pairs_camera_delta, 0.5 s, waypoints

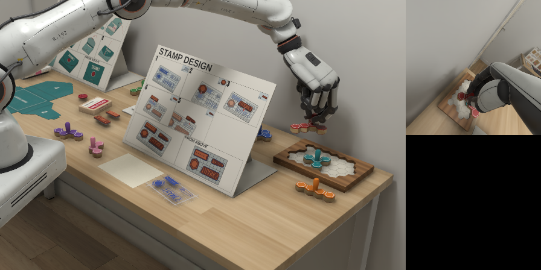R 298 -57 1575, -3 85 52, 84 31 -46, 5, tips 21 55 177, 34 82 178, 9 80 178, -14 58 86, -31 57 78. Base. Camera 802, 2 -89 -46

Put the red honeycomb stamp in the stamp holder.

position x=+2 y=+41 z=+37 rotation rx=+0.4 ry=-0.4 rz=-1.3 grip=-5 thumb thumb_x=+1 thumb_y=+2 thumb_z=-1 index index_x=+0 index_y=-3 index_z=-1 middle middle_x=+0 middle_y=-1 middle_z=+0 ring ring_x=+0 ring_y=+0 ring_z=+0 little little_x=+1 little_y=+0 little_z=+0
